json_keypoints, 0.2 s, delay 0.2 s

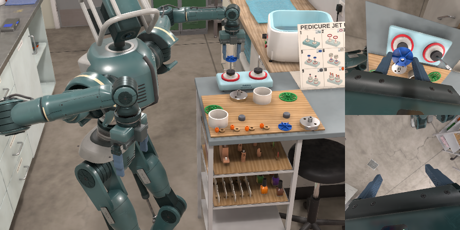R 299 -376 291, 0 0 -100, 0 100 0, 110. L 202 617 154, 0 0 -100, 85 53 0, 51. Base. Camera 873 -1181 1040, -41 74 -53, 89 46 -4
{"right": {"points": [299.5, -375.7, 411.4, 299.4, -441.0, 291.5, 299.4, -311.0, 291.2]}, "left": {"points": [202.3, 616.3, 273.9, 232.3, 635.3, 153.9, 172.1, 597.8, 153.9]}, "base": [0.0, 0.0, 0.000]}

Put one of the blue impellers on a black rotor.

{"right": {"points": [299.5, -375.6, 411.4, 299.4, -440.9, 291.6, 299.4, -310.9, 291.2]}, "left": {"points": [202.0, 616.4, 218.5, 230.1, 634.1, 98.6, 174.0, 599.3, 98.4]}, "base": [-0.1, 0.1, 0.000]}
